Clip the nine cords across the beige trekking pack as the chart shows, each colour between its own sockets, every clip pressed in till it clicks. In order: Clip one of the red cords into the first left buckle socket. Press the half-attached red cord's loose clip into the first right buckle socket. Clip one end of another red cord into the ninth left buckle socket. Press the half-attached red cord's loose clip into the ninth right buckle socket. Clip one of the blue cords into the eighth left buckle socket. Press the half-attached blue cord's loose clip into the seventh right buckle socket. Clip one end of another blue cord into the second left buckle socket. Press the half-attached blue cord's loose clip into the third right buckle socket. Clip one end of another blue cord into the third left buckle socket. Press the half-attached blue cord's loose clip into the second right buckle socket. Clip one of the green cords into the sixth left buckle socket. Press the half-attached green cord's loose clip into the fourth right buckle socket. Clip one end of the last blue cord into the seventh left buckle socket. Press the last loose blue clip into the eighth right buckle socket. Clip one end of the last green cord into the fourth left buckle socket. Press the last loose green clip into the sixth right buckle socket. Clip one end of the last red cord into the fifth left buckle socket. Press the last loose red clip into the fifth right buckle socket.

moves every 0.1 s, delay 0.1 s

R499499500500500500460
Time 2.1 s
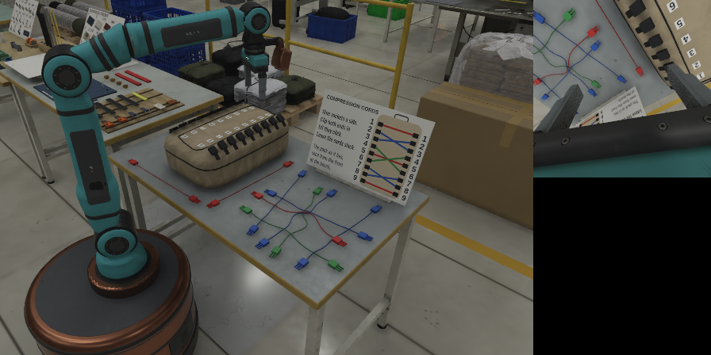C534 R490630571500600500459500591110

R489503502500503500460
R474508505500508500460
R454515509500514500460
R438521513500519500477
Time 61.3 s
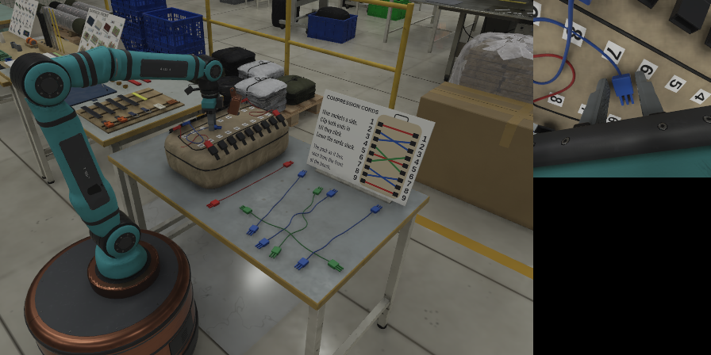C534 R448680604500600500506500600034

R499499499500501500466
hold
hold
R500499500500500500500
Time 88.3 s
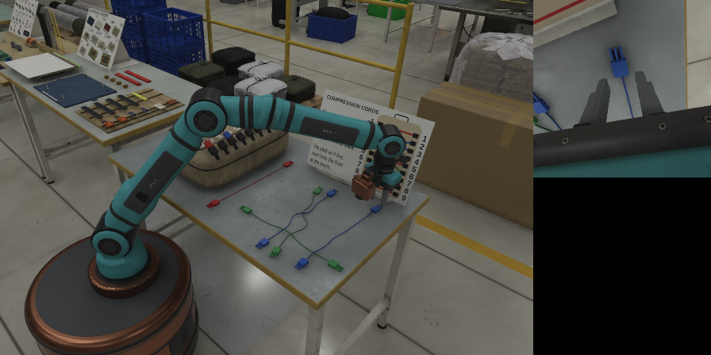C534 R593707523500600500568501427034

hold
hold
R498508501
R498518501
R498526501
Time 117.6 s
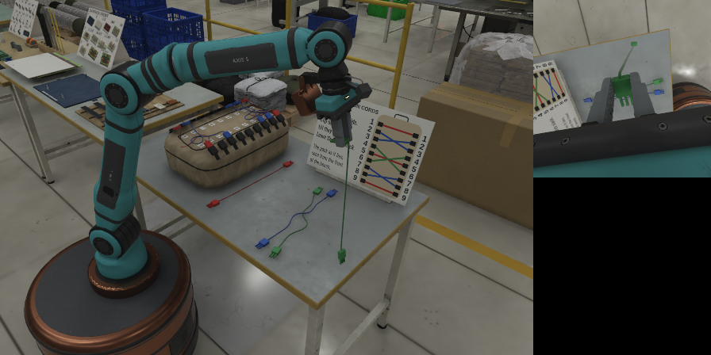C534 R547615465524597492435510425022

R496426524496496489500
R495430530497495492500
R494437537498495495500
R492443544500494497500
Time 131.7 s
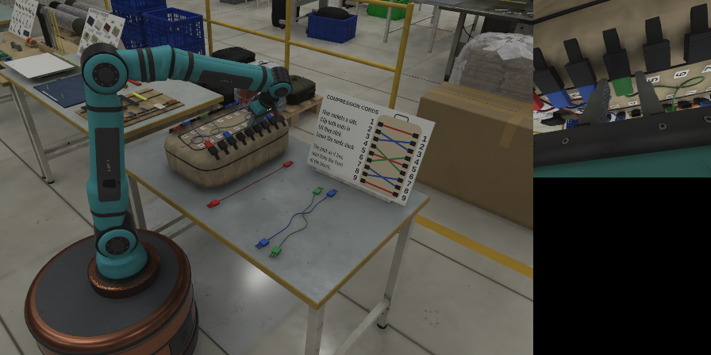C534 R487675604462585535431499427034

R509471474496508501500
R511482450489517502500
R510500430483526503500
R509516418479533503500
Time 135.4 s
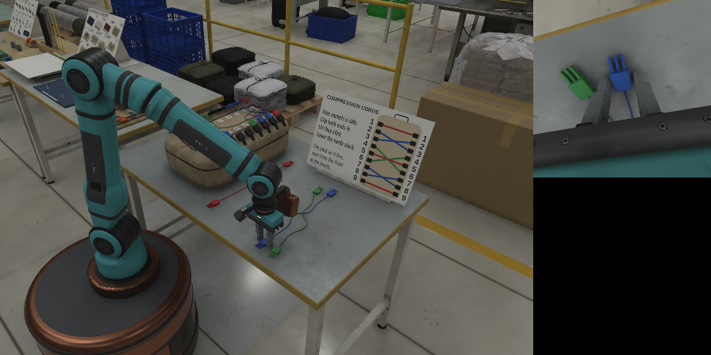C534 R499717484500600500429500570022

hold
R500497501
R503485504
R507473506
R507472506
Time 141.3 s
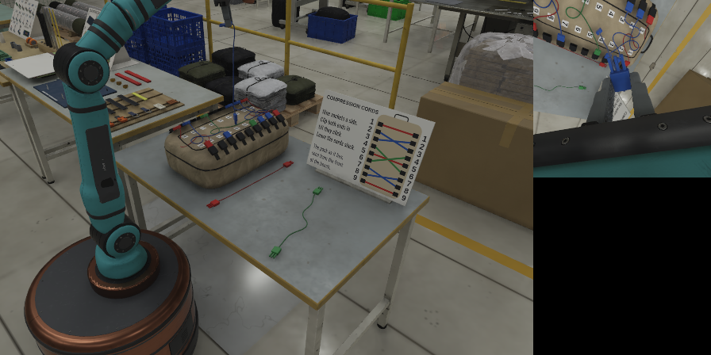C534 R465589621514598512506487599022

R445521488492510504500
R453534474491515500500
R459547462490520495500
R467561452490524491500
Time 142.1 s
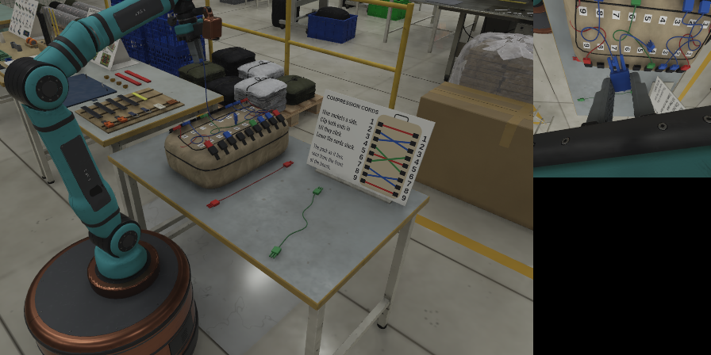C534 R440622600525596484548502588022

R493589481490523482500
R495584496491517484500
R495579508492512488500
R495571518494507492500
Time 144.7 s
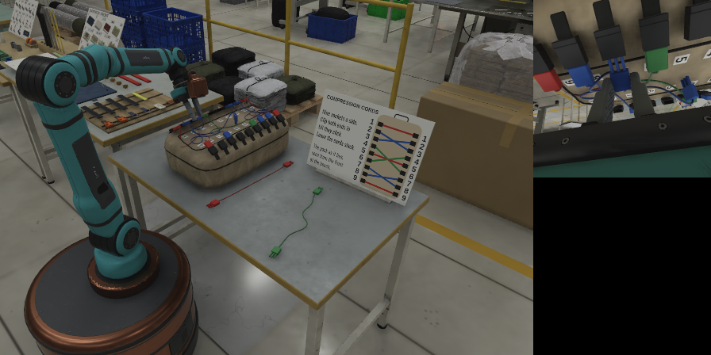C534 R434673608539585464569500573022

R492506507
R492506507
hold
hold
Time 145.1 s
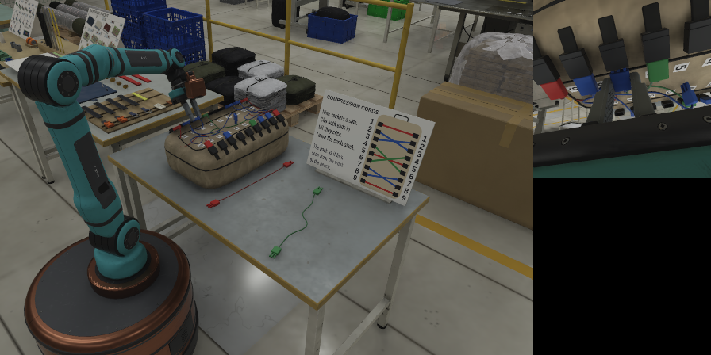C534 R432674610539585464569499573022

hold
hold
R497502501501500501512
hold
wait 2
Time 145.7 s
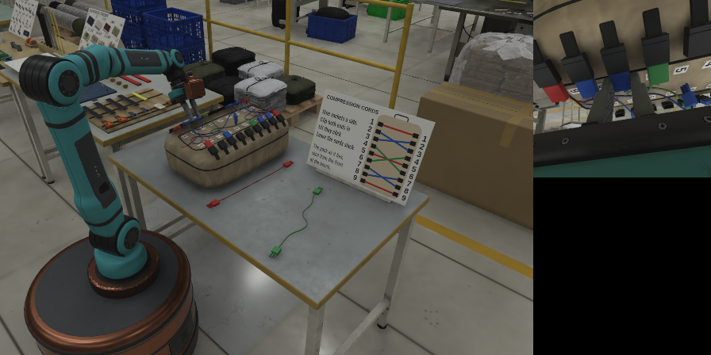C534 R432675610539585464569499573022

hold
hold
R499489501500499500500
R497474504500498500500
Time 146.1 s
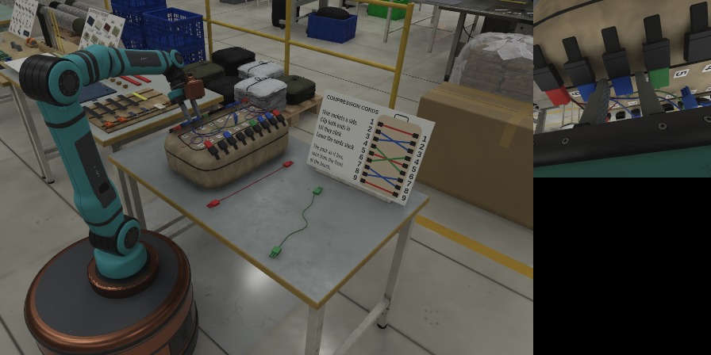C534 R431675611539585465569499573034

R503462506501490500500
R518459505503479502500
R534466502504467502500
R547476498504460502500
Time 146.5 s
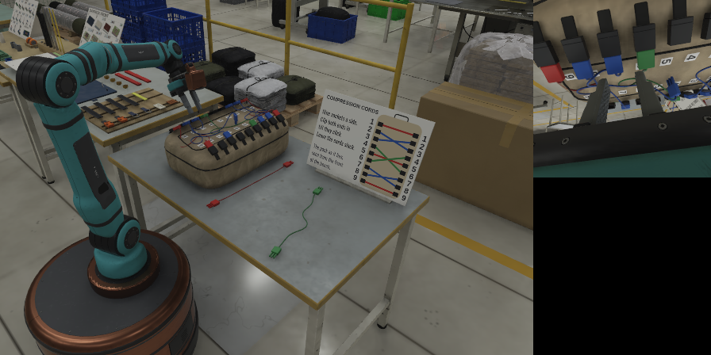C534 R433665613542586471559499581034

R553485496503456499500
R556492495502455496500
R556496495502455493500
R556500495501455490500
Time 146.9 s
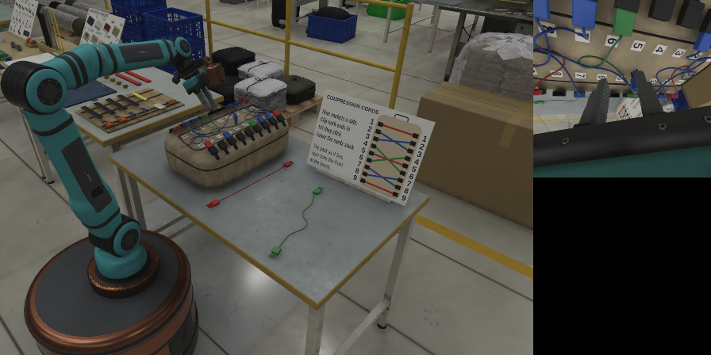C534 R449661612549587494517497598034

R551501495501459488500
R544501495500465488500
R532501496500475490500
R519500497
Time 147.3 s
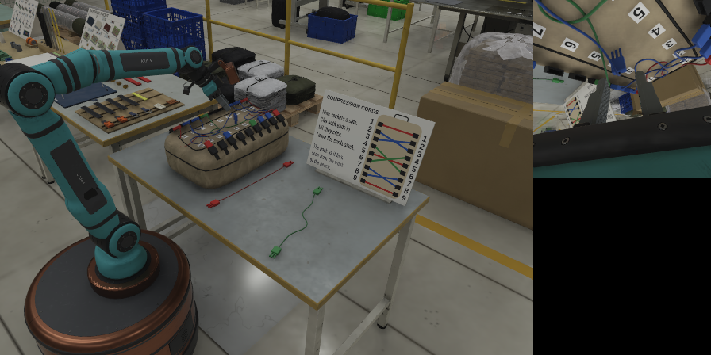C534 R465662612555582517475497597034

R508500498501493496500
hold
hold
hold
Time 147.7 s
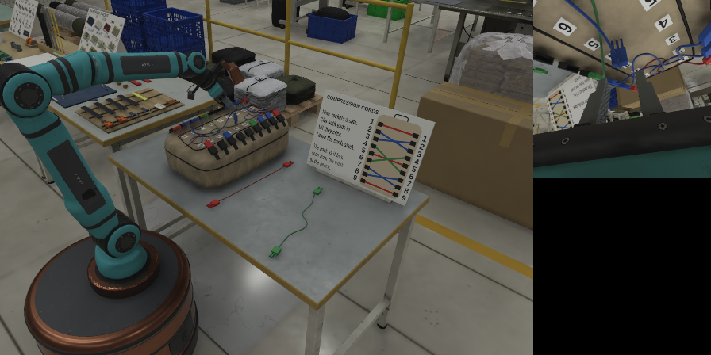C534 R468662611557579522466498594034

hold
R501511501
R502522502500500501500
R506530503
R509529504499500501500
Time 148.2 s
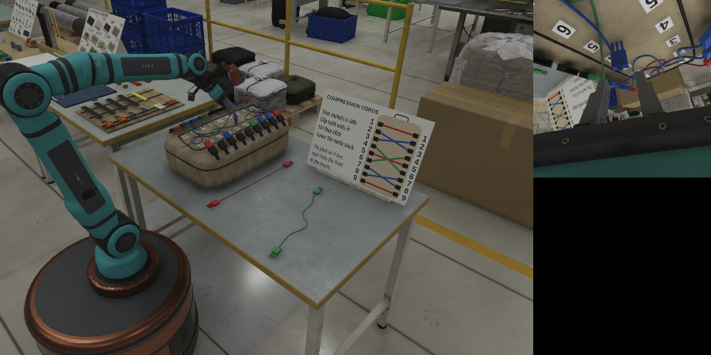C534 R468664611557579523466498594034

R508520503
hold
hold
hold
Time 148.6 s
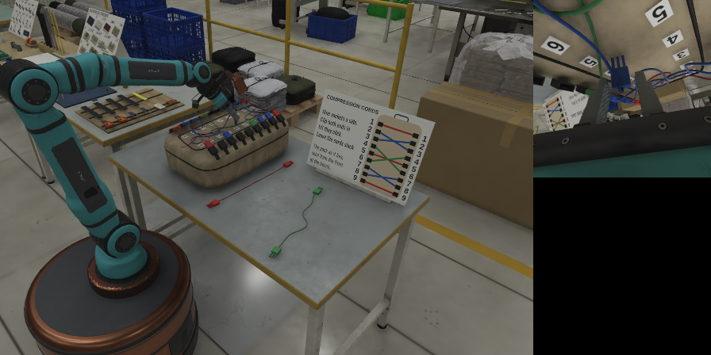C534 R471672613556580522466498594034

hold
R499500499500500500466
hold
hold
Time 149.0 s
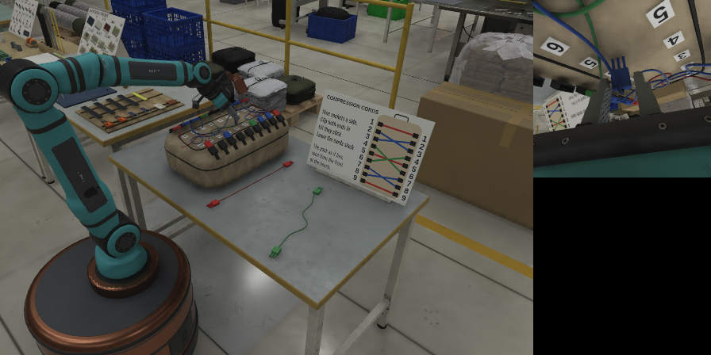C534 R471672613556580522466498594023

hold
R498493497497497500500
R495482493491491499500
R491475487483483499500
R488477482476476500500
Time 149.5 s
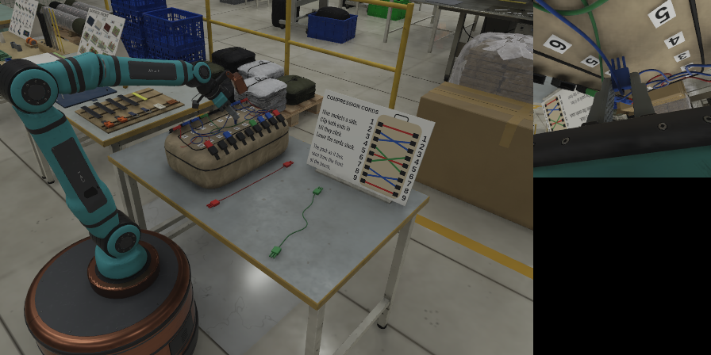C534 R471671612556580521463501593022

R486484478472471501500
R484492476470468502500
R484495475469465502500
R483497474469464503500
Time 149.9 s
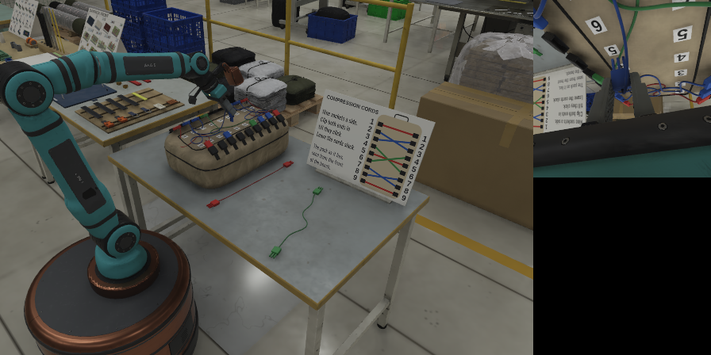C534 R467666606551585514439524576022

R483498474469463505500
R482498474470463506500
R482499474471463507500
R482499474472462508500
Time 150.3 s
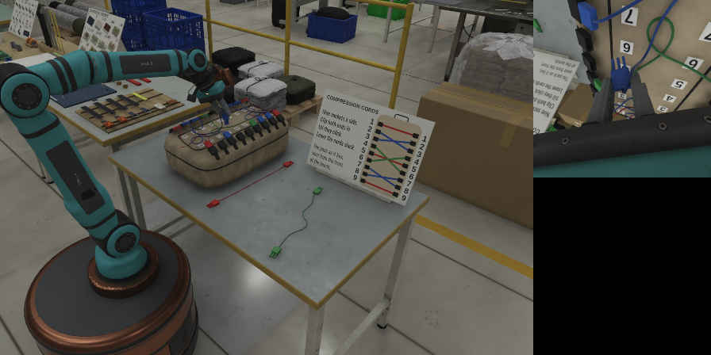C534 R462665598545589503416541536022

R483500474472462510500
R483501474473462511500
R483502474474462512500
R482502474475461513500
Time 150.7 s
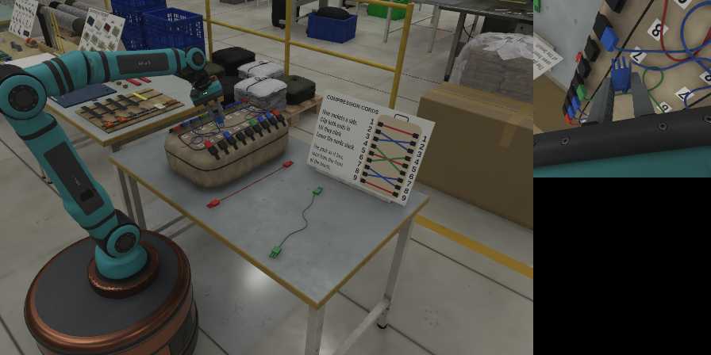C534 R457665590537592493408536487022

R483503474476461514500
R484505473477462515500
R490509475481468514500
R498516477486478510500
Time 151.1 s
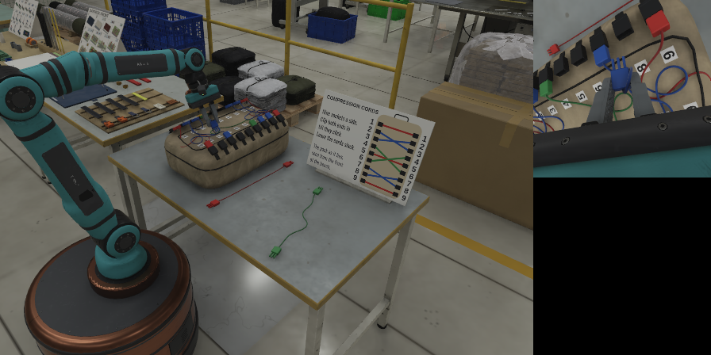C534 R452666582530594482419515443022

R503517483
R504513489
hold
hold
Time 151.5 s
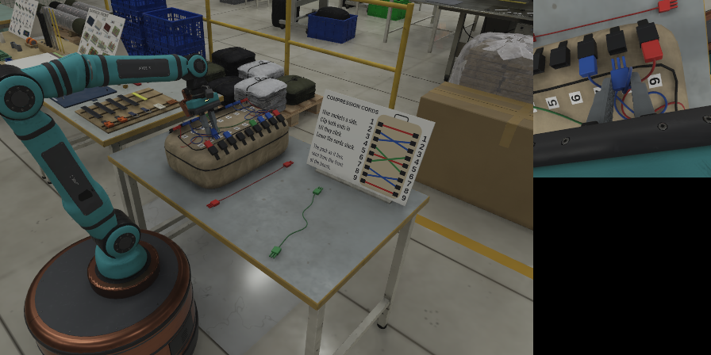C534 R452672576526594476431500428022

hold
hold
R502501498500499499500
R504504495499499499500
R506506493
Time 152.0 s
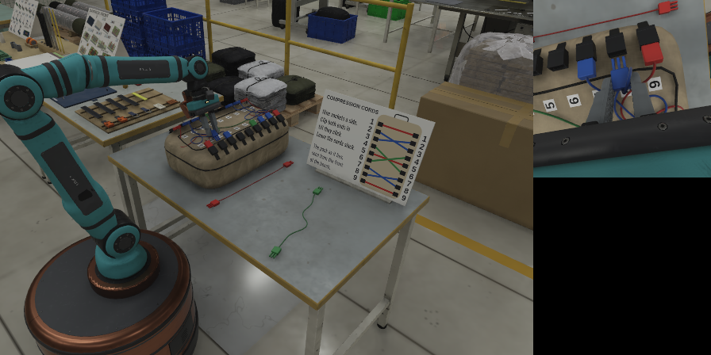C534 R452672576526593476431500427022

R506506492
R507506492
R507506492
R507506492
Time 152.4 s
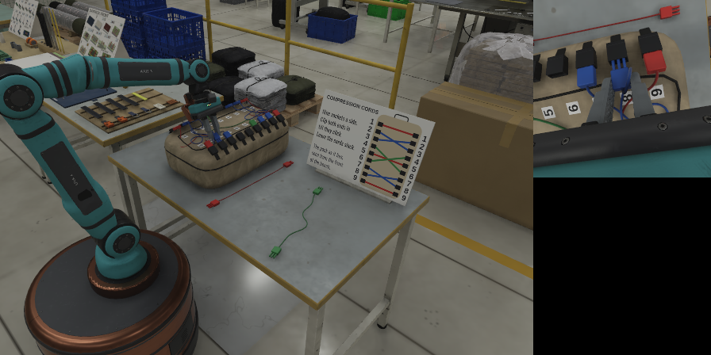C534 R454674574526593475432500427022

R507506492
hold
R504504495499500499500
hold
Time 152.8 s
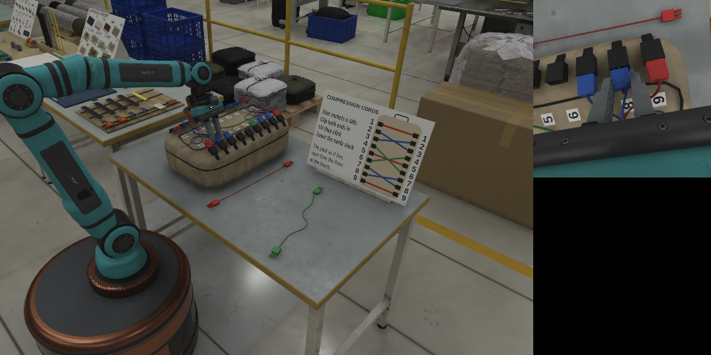C534 R456676572526593476432500427022

hold
hold
R502502497500500499512
hold
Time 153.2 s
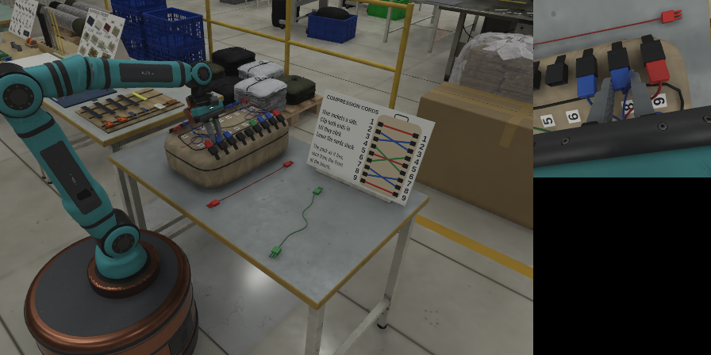C534 R456676572527593475432500427022

hold
hold
R498495500
R496479501501501500500
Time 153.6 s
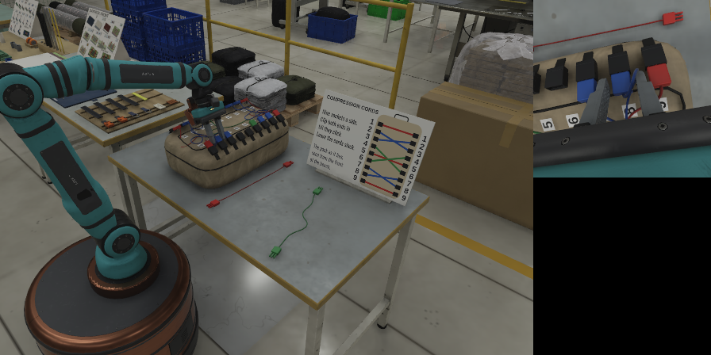C534 R457676571527593475432501427034

R495464499502504501500
R504466482506511501500
R516480462509519500500
R526496445511525500500
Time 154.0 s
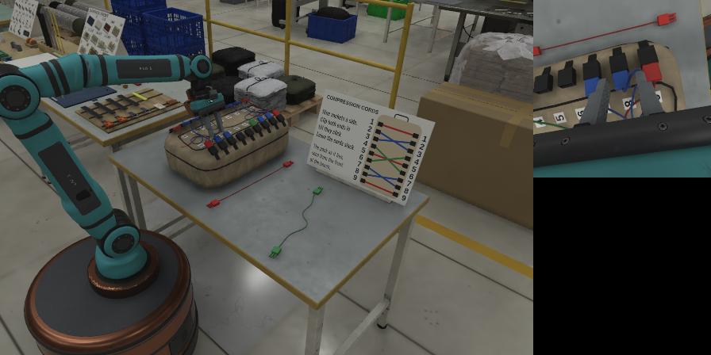C534 R457668570525594477427502431034

R532505437512528500500
R534510434512529500500
R535513432511530500500
R536514430511531500500
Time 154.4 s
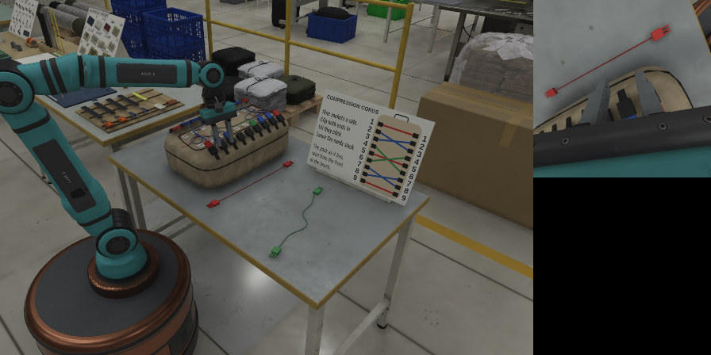C534 R467670551518597483411509456034

R537514428510532501500
R539515425510534502500
R540516423510535503500
R541517420509536504500
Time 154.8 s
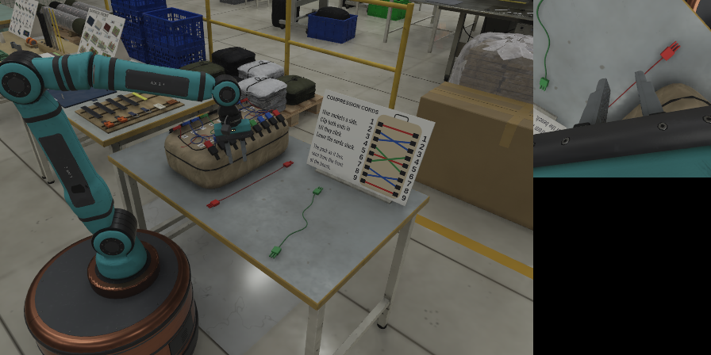C534 R479674530512599490401511490034

R542520420508534504500
R541525420507532504500
R540533423506528504500
R538541426504524504500
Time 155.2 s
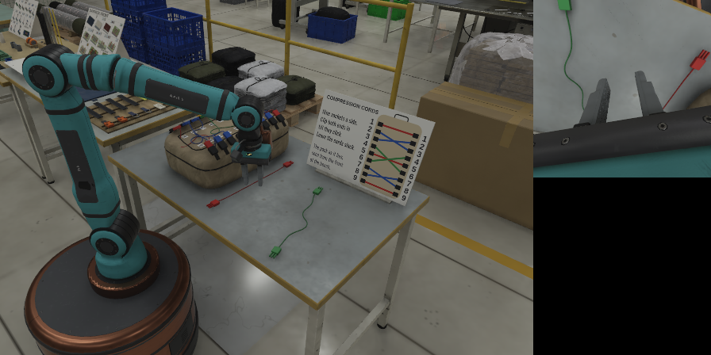C534 R493682503504600497405504529034

R536550430503519503500
R534557434502514502500
R529556444
R523550455
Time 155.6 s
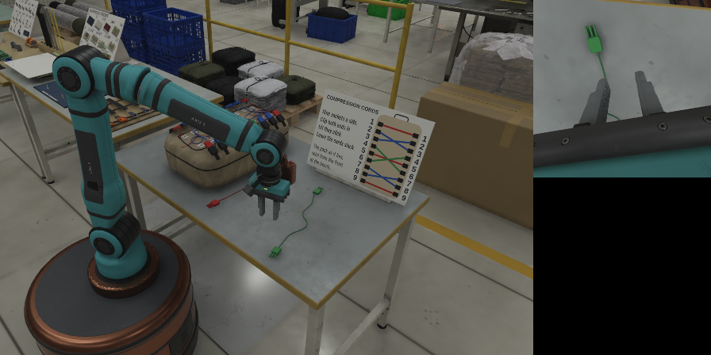C534 R503695485500600501411500545034

R515535471499502500500
R507520484
hold
hold
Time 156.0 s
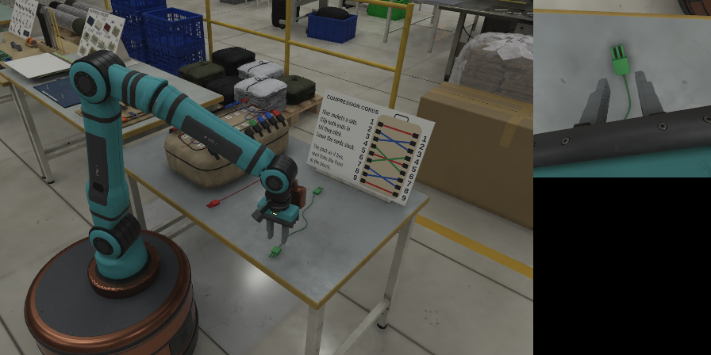C534 R508706475500600501412499547034

hold
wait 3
R499499501
R499499502
hold
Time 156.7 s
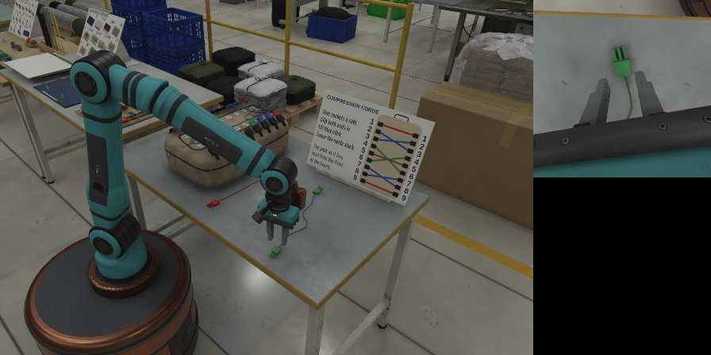C534 R508707475500600500412500547034

hold
hold
R499508501
R498518501
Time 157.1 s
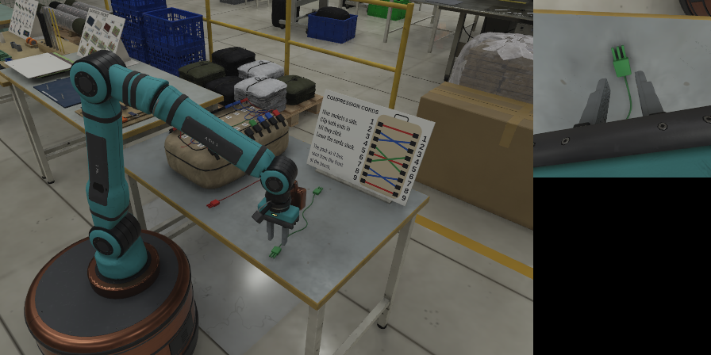C534 R508707475500600500412500547034

R498527501
R498528501
R498520501
hold
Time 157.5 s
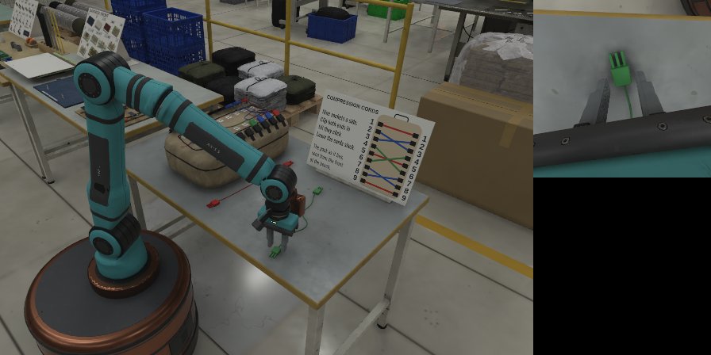C534 R508716476500600500412500547034

R499503501
hold
R499500501
hold
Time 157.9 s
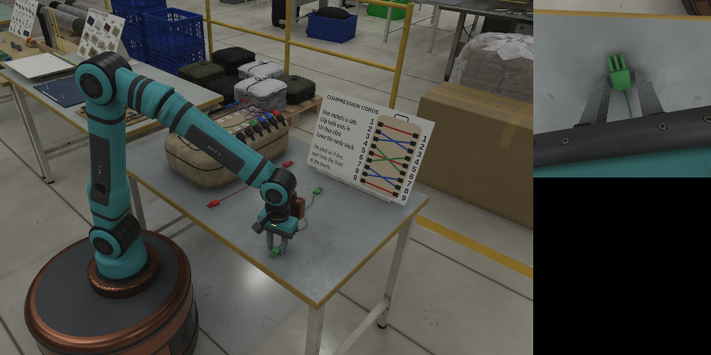C534 R508717476500600500412500547034

R499499500500500500466
hold
hold
hold
R499496501
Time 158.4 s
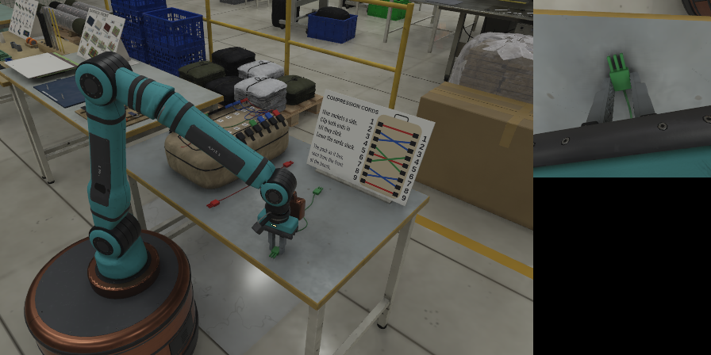C534 R508717476500600500412500547022

R502484505
R505472509
R505473509
R503481506
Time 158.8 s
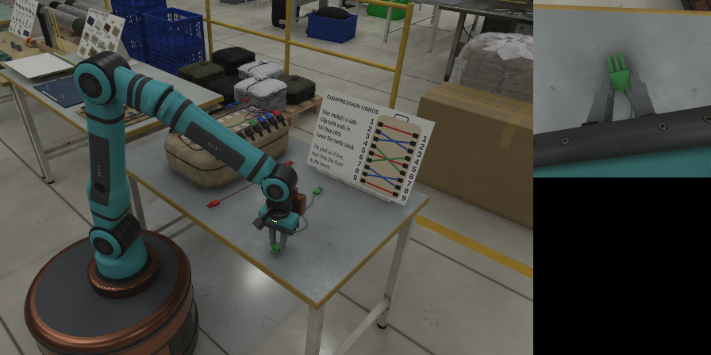C534 R509713477500600500412500547022

hold
hold
hold
hold
R508482512
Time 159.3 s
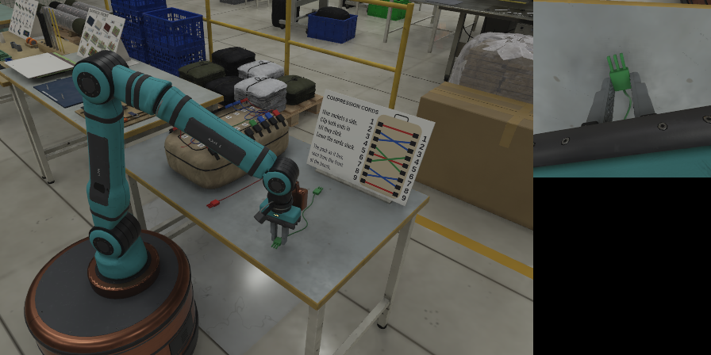C534 R510710478500600500412500547022

R518465524500500499500
R529450539
R535443549
R540440558
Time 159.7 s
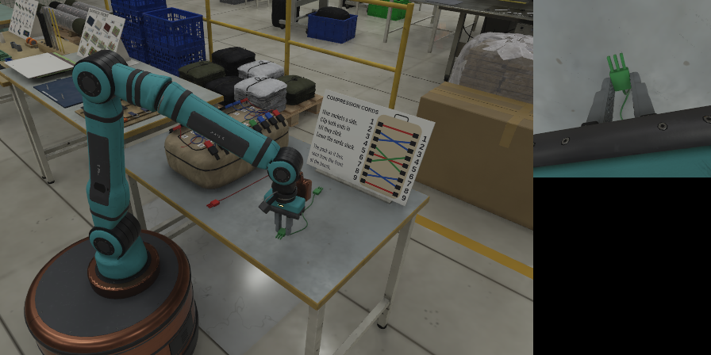C534 R514702484500600500412500547022

R543437564
R544435568
R545432571500500499500
R543431572
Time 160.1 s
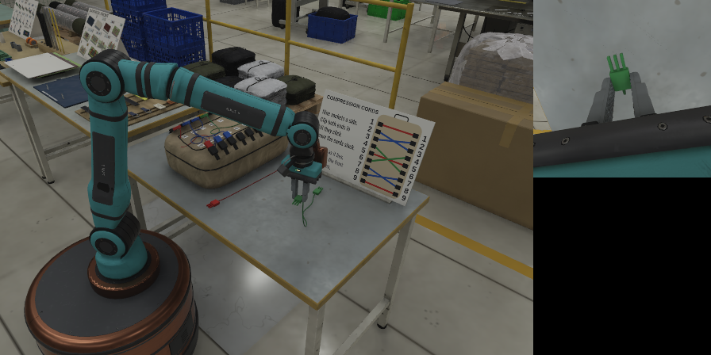C534 R529681505500600500412501547022

R541429573500500498500
R536427570501500498500
R531425567501501497500
R523423560501503497500
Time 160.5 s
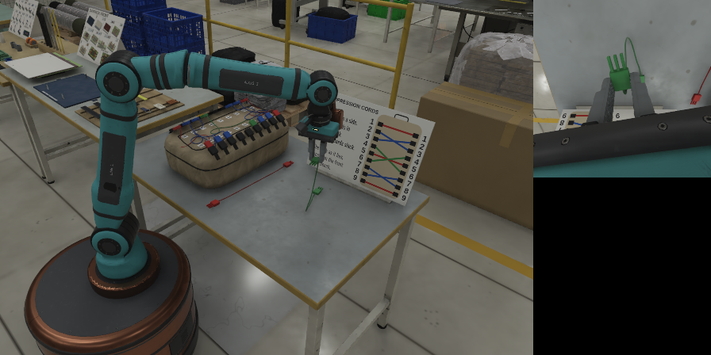C534 R540662524502600499412502547022

R515422554501507496500
R503421544502512495500
R492420536503517495500
R482420526504522494500
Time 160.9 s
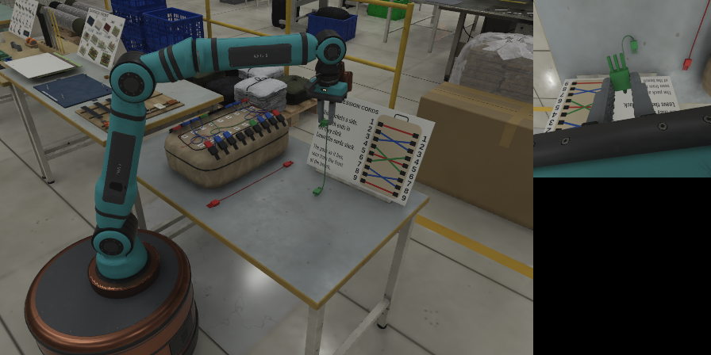C534 R546636543506600500416505554022

R474421519504527493500
R468421516505533492500
R463422517507538492500
R456423520509544493500
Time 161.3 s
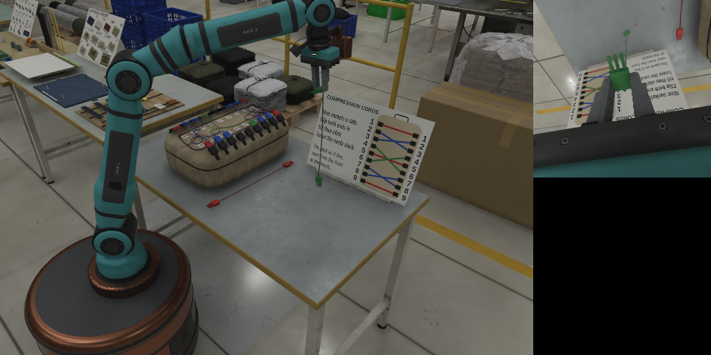C534 R540615548512599502432507573022

R448427524511550494500
R437430530513554496500
R429435536515558498500
R421442541516560501500
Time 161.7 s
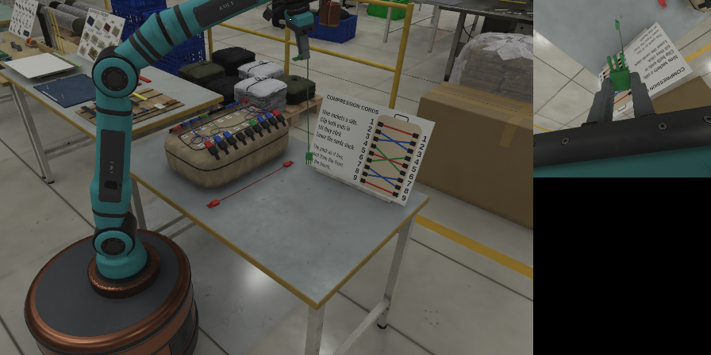C534 R526592555521598503476501597022

R417449545517560503500
R417459547516557504500
R420468548515553505500
R424480550515549506500
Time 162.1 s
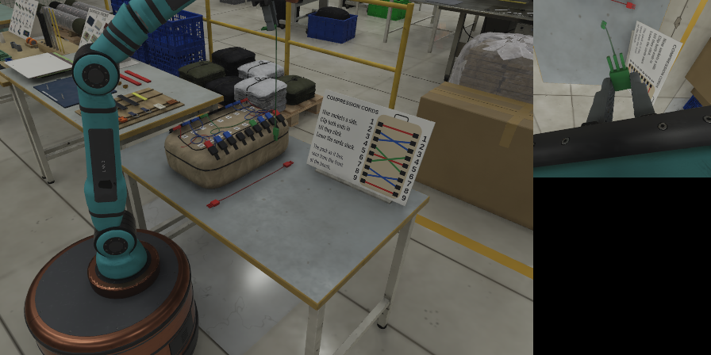C534 R498574570523597507545483588022

R428491552514546507500
R435505554513541507500
R442518555512535507500
R451531555510530507500
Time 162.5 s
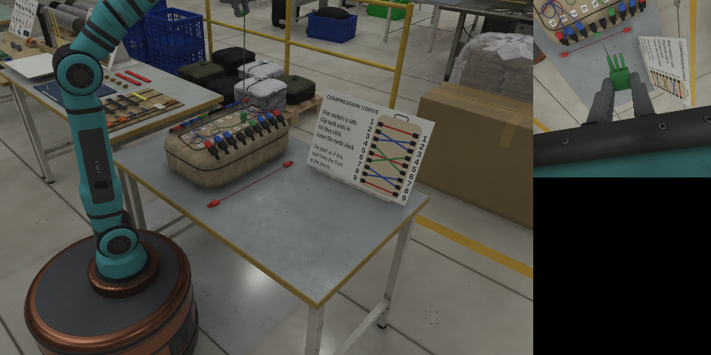C534 R477572586521597510581477553022

R458539555508525507500
R463540555505521508500
R466537557502517509500
R473528562500512510500
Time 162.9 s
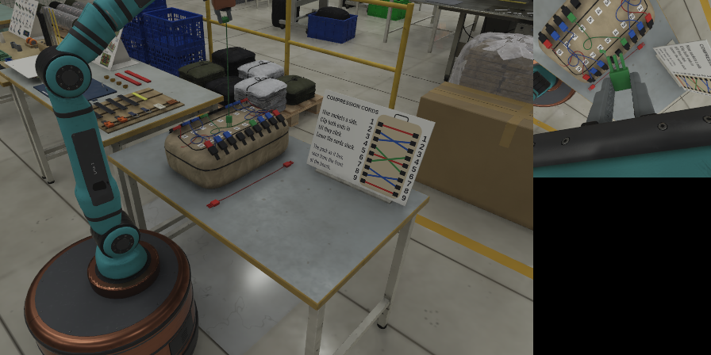C534 R464583603517598512594480527022

R482520566497507510500
R494518564495502508500
R505522558492497505500
R517534548490491499500
